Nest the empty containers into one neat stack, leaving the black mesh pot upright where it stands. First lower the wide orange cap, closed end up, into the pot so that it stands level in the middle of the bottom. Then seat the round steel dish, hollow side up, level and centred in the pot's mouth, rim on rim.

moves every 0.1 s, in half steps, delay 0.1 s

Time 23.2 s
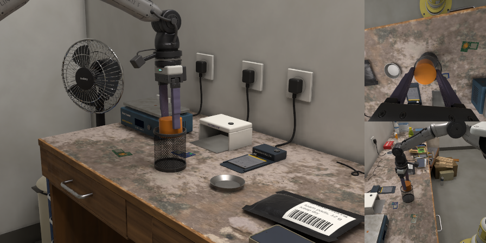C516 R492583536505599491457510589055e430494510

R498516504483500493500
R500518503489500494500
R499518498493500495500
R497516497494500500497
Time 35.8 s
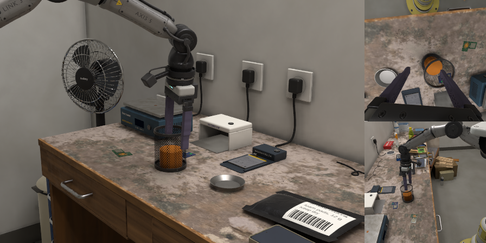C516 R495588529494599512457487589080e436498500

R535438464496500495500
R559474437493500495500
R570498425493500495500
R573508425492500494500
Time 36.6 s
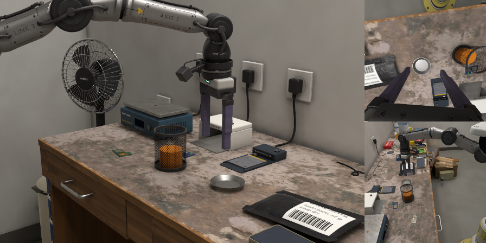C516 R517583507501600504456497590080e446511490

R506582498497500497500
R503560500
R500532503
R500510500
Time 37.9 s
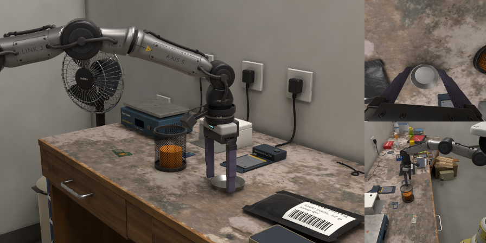C516 R521607505503600502456500590080e450524490

R507502505
hold
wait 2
R500500500500500500497
hold
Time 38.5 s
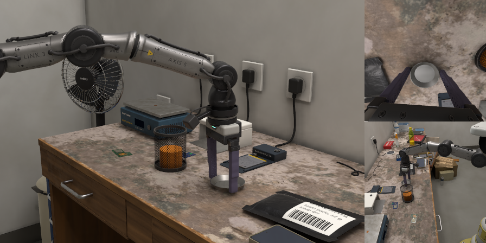C516 R522608506503600502456500590080e450528491

R500500500500500500497
R500500500500500500497
hold
R500500500500500500497
R500486500
R500464500
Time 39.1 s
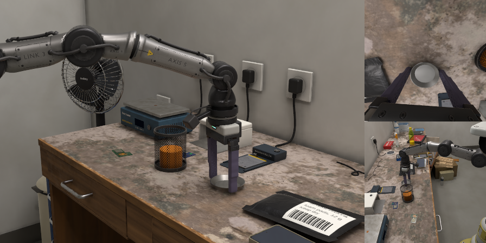C516 R522608506503600502456500590077e450528491

R498440501
R493424504
R488412508
R484406512
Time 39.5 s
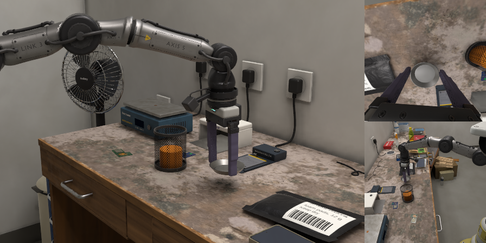C516 R521596506503600502456500590077e449520491

R471416525
R452438542
R437466558
R431488566
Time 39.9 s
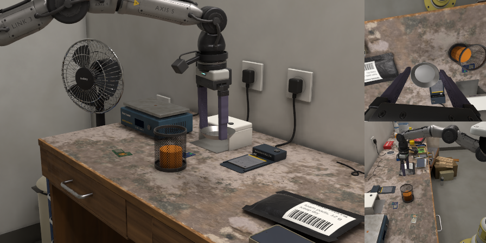C516 R514578512503600502456500590077e442505493

R434502561
R447504549
R467502532
hold
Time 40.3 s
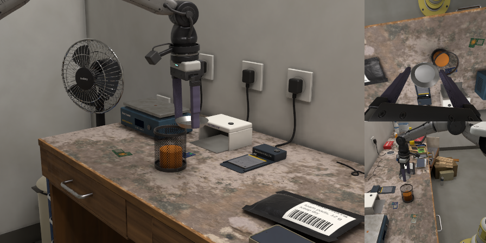C516 R501577525503600502456500590077e433493500

hold
R500500500
hold
R491502508
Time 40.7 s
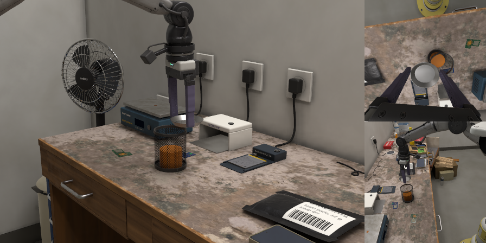C516 R499577527503600502456500590077e432492500

R476508524
R464512535
R459514539
R467516532
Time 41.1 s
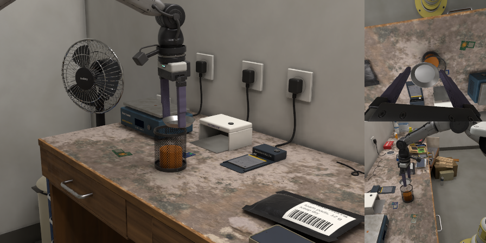C516 R494579531503600502456500590077e430490503

R477520520
R489522509
R498516504
R500510500
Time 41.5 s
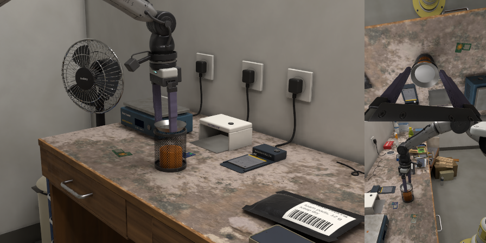C516 R489583536503600502456500590077e427490506

hold
hold
hold
R500502500500500500496
R500504500500500500508
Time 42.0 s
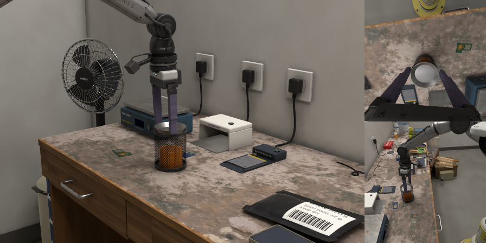C516 R489584536503600502456500590077e428490506

R500504500
R500504500
hold
R500502500
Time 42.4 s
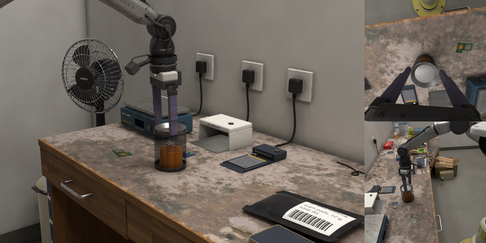C516 R489585536503600502456500590077e428491506

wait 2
R500502500500500500510
hold
R499496498
R495486497
R490478495
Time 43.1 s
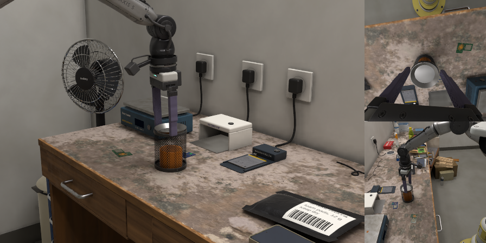C516 R489585536503600502456500590080e428490506

R488474495
R483464493
R477446489
R472442487
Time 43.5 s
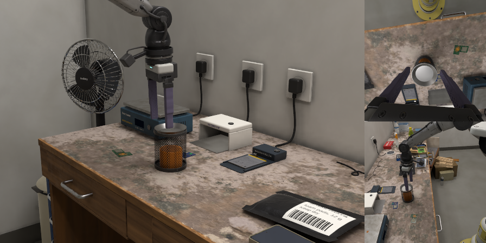C516 R486579535503600502456500590080e425486504

R477450489
R485466492498500501500
hold
hold
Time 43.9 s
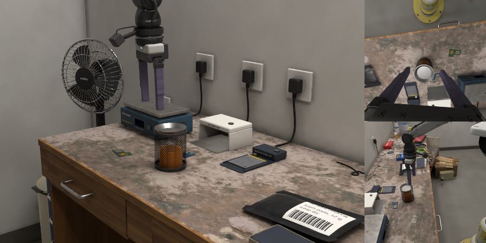C516 R481568532503600502456500590080e418478501

hold
hold
hold
hold
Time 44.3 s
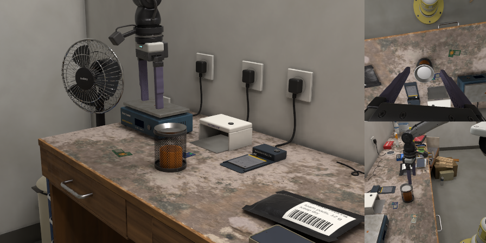C516 R481568532503600501456500590080e418478501

hold
hold
hold
hold
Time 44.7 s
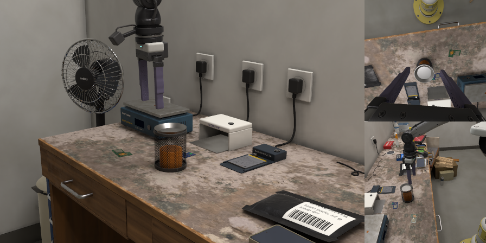C516 R481568532503600501456500590080e418478501

done
